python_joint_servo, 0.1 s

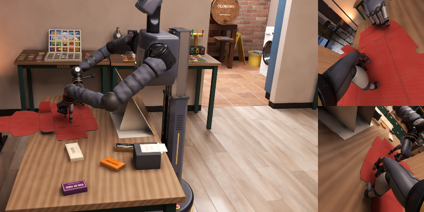R joints 35 72 -64 98 117 -54 -87, 388 -304 13, 0 8 -100, 1 100 8, 29, tips 16 16 107, 16 78 108, 6 44 75, -10 40 66, -21 39 60. L joints 53 10 -76 78 63 -52 -16, 499 -109 16, 1 0 -100, -24 97 0, 46, tips 14 -6 123, 15 -90 124, 6 -44 74, -10 -40 66, -21 -39 59. Torso joints 683. Base. Camera 678 1772 790, -34 -87 -35, -94 34 5
right.servo_j([0.616, 1.260, -1.125, 1.715, 2.037, -0.943, -1.519])
right.gripper.move(0.029)
right.move_thumb(0.016, 0.016, 0.107)
right.move_index(0.016, 0.078, 0.108)
right.move_middle(0.006, 0.044, 0.075)
right.move_ring(-0.010, 0.040, 0.066)
right.move_little(-0.021, 0.039, 0.060)
left.servo_j([0.929, 0.179, -1.318, 1.357, 1.099, -0.915, -0.286])
left.gripper.move(0.046)
left.move_thumb(0.014, -0.006, 0.123)
left.move_index(0.015, -0.090, 0.124)
left.move_middle(0.006, -0.044, 0.074)
left.move_ring(-0.010, -0.040, 0.066)
left.move_little(-0.021, -0.039, 0.059)
torso.move(0.683)
base.move(0.000, 0.000, 0.000)

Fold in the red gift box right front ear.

right.servo_j([0.608, 1.238, -1.127, 1.688, 2.033, -0.942, -1.531])
right.gripper.move(0.030)
right.move_index(0.015, 0.078, 0.108)
right.move_little(-0.021, 0.040, 0.060)
left.servo_j([0.913, 0.180, -1.323, 1.333, 1.106, -0.896, -0.313])
left.gripper.move(0.032)
left.move_thumb(0.014, -0.015, 0.123)
left.move_index(0.016, -0.083, 0.124)
torso.move(0.682)
